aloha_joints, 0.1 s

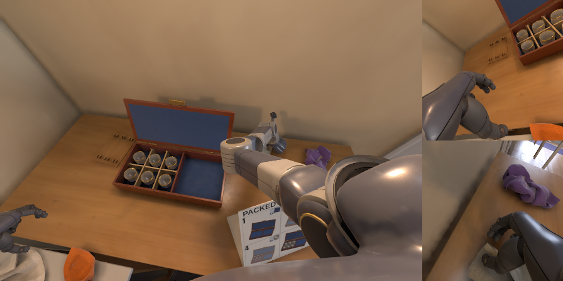R joints -3 53 95 48 -94 -42 96, 487 -517 801, 35 -3 -94, -53 -83 -17, 33, tips 15 23 124, 24 71 125, 6 70 125, -10 40 66, -22 40 60. L joints 107 96 -120 104 112 -25 -34, 346 452 1002, 0 0 -100, -98 20 0, 72, tips 15 -3 124, 24 -90 126, 7 -91 125, -10 -40 66, -21 -39 59. Torso joints 700. Base. Head -19 53. Camera 102 -22 1553, 57 -20 -80, -32 -95 0
[1.866, 1.679, -2.098, 1.816, 1.948, -0.436, -0.587, 0.75, 0.015, -0.003, 0.124, 0.024, -0.090, 0.126, 0.007, -0.091, 0.125, -0.010, -0.040, 0.066, -0.021, -0.039, 0.059, -0.044, 0.917, 1.663, 0.838, -1.642, -0.726, 1.672, 0.34, 0.015, 0.023, 0.124, 0.024, 0.071, 0.125, 0.006, 0.070, 0.125, -0.010, 0.040, 0.066, -0.022, 0.040, 0.060, 0.700, 0.000, 0.000, 0.000, -0.330, 0.927]

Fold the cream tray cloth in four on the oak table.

[1.864, 1.680, -2.099, 1.816, 1.948, -0.435, -0.585, 0.75, 0.015, -0.003, 0.124, 0.024, -0.089, 0.125, 0.006, -0.091, 0.125, -0.010, -0.040, 0.066, -0.021, -0.039, 0.059, -0.042, 0.905, 1.638, 0.813, -1.670, -0.740, 1.717, 0.34, 0.015, 0.023, 0.124, 0.024, 0.071, 0.125, 0.006, 0.071, 0.125, -0.010, 0.041, 0.065, -0.022, 0.040, 0.060, 0.700, 0.000, 0.000, 0.000, -0.330, 0.927]
